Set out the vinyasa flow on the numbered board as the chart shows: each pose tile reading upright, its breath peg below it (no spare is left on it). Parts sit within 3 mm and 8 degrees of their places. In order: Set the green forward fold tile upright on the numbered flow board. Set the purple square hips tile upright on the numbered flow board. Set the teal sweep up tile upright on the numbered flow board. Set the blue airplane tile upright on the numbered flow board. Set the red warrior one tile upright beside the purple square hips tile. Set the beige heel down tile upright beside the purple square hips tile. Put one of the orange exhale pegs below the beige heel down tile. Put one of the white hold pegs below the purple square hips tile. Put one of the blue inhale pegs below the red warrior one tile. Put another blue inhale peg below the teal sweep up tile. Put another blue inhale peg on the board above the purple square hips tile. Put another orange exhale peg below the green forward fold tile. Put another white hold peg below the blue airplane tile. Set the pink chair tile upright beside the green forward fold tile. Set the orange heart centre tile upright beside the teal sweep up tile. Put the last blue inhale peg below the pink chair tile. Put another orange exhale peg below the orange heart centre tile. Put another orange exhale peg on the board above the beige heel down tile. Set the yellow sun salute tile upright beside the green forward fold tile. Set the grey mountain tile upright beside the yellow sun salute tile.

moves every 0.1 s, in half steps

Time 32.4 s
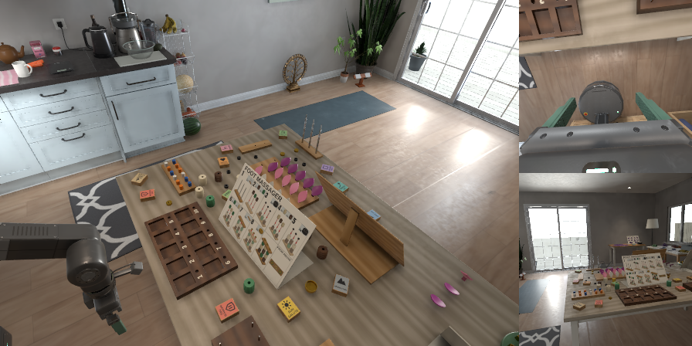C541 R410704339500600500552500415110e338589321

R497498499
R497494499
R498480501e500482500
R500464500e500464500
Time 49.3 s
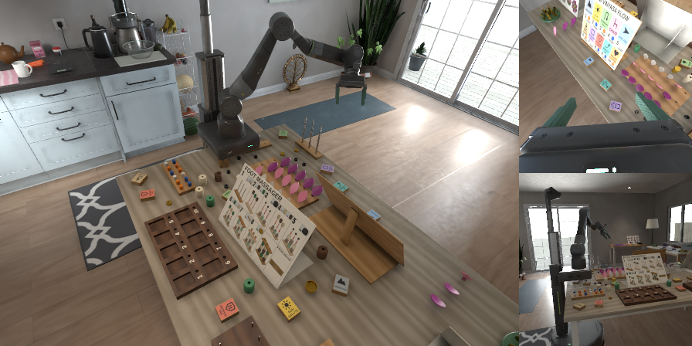C541 R613661565498579438400500504110e527587603

R488524546502500499500
R481538575506500500500
R473548593511500500500
R467558604514500498500
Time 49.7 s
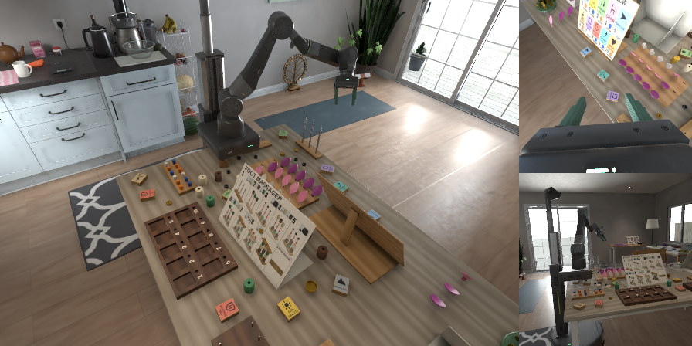C541 R610669580498581442400500504072e526587608

R464564607519500499500
R458566605522502500500
R455568602522502500500
R451570597522502500500
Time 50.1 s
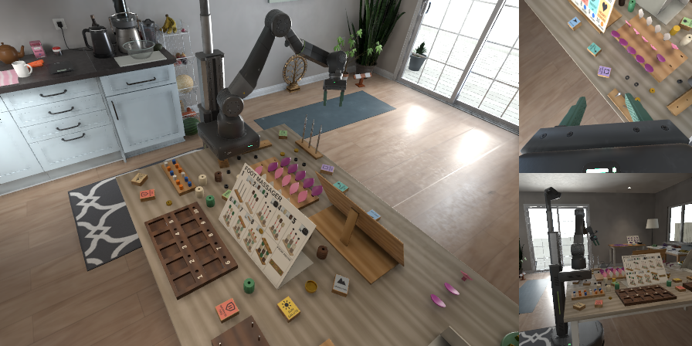C541 R601683602498588453400500505072e524587616

R446570595521500498500
R439572589521500498500
R434572583523502499500
R429574576523502499500
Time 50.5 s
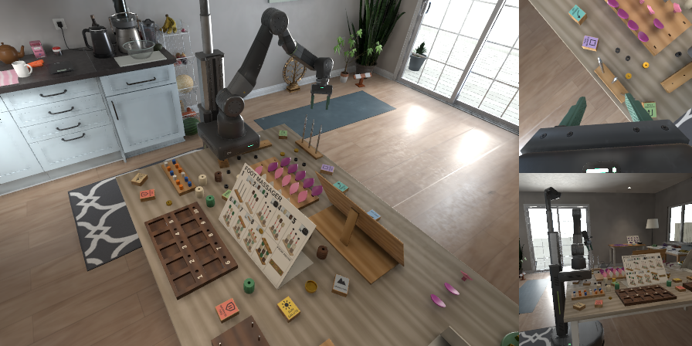C541 R589699622498594467400500506072e520587622

R425576571522500500500
R418576563522500500500
R412576555523502497500
R408576546523502497500
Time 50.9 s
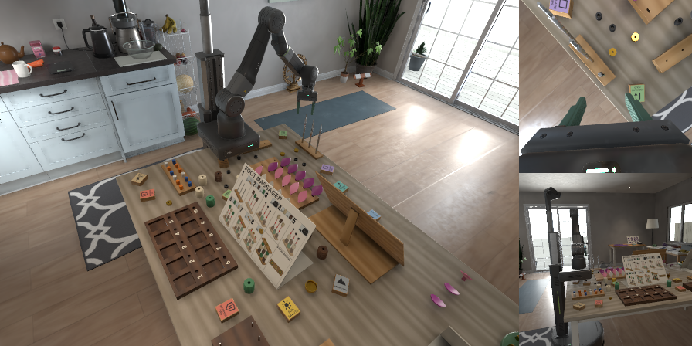C541 R572716636499598482400500506072e517587628

R407578537522500500500
R408582535520500501500
R413584531519500499500
R426586525514500498500
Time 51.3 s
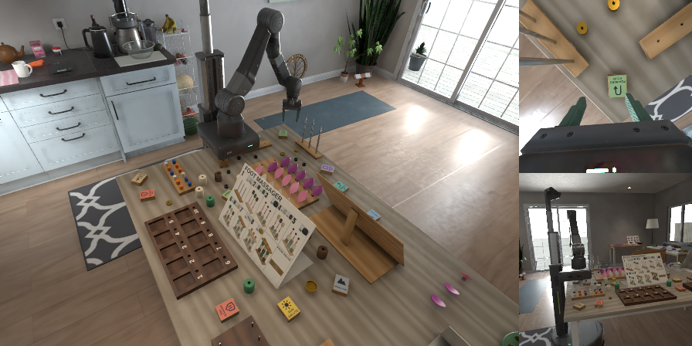C541 R553734644500600496400500507072e517590637

R444586516509500501500
R467570509
R488550503
R497528499
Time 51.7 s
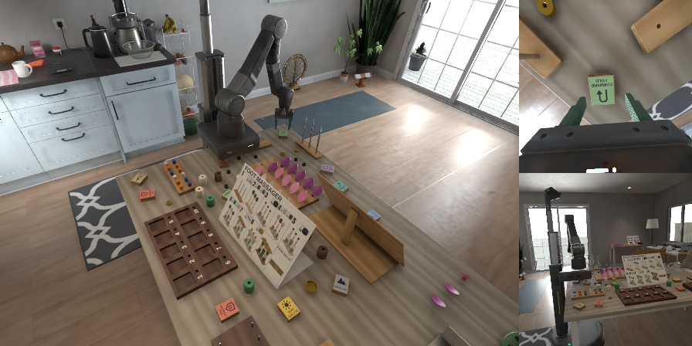C541 R545749647500600500400500507072e522600648

R499514498
R499504498
hold
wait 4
R499498496
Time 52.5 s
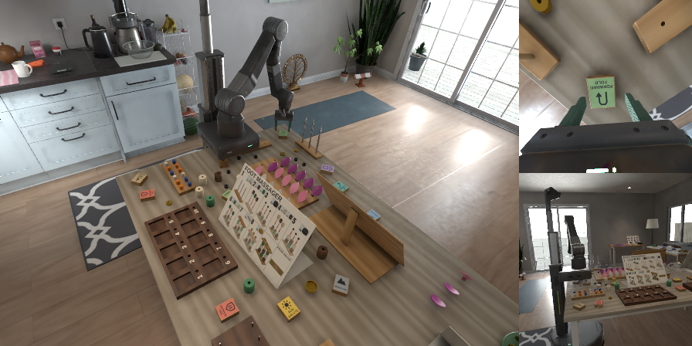C541 R545751647500600500400500507072e524602649

hold
hold
hold
R505512491500502500494
R509526485
